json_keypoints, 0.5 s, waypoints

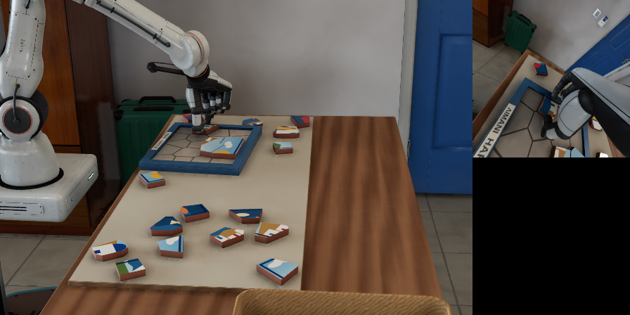R 501 227 40, 1 1 -100, 17 99 1, 32, tips 21 30 161, 23 103 163, 9 63 90, -14 60 80, -31 58 73. Base. Camera 847 -1635 697, -13 92 -37, 99 12 -3
{"arm": {"points": [499.9, 225.2, 160.2, 496.1, 201.3, 39.9, 504.9, 252.2, 40.6], "thumb": [21.0, 29.8, 161.0], "index": [23.3, 102.5, 163.4], "middle": [9.0, 63.0, 90.2], "ring": [-13.9, 60.5, 80.4], "little": [-31.0, 58.2, 73.2]}, "base": [0.0, 0.0, 0.000]}

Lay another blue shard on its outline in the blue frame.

{"arm": {"points": [499.5, 224.8, 160.2, 495.2, 197.2, 39.9, 505.2, 255.2, 40.6], "thumb": [21.9, 25.9, 166.9], "index": [20.7, 111.1, 169.6], "middle": [9.0, 62.0, 105.2], "ring": [-13.8, 56.5, 90.9], "little": [-31.0, 56.5, 81.9]}}
